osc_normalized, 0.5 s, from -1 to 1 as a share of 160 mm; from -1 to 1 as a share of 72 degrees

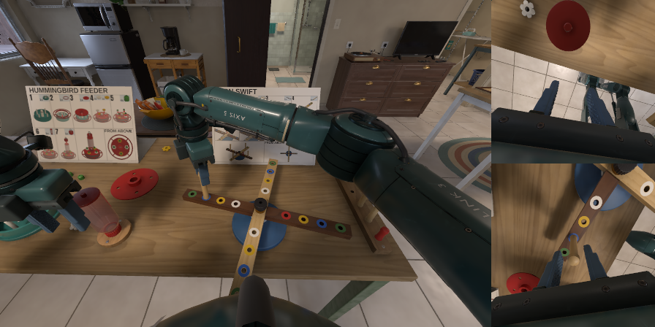R 461 130 1022, 0 0 -100, -86 -51 0, 36. L 296 350 1042, 0 0 -100, 10 -100 0, 48. Base. Camera 115 3 1355, 77 3 -64, 4 -100 0

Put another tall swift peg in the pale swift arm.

[-0.022, -0.350, 0.438, 0.000, 0.000, 0.000, 0.34, 0.000, 0.000, 0.000, 0.000, 0.000, 0.000, 0.13, 0.000, 0.000, 0.000]
